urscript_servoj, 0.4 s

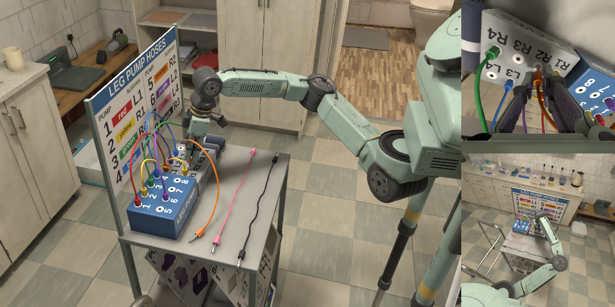R joints 57 101 -75 90 97 -91 15, 804 -80 111, 23 8 -97, -35 94 0, 14. Torso joints 598. Camera 479 859 858, 17 -78 -60, -98 -20 -1
servoj([0.9931, 1.7592, -1.3130, 1.5721, 1.6970, -1.5854, 0.2664])
rq_move(225)
set_torso([0.598])

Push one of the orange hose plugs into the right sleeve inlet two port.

servoj([0.9930, 1.7508, -1.3191, 1.5763, 1.6890, -1.5803, 0.2678])
rq_move(255)
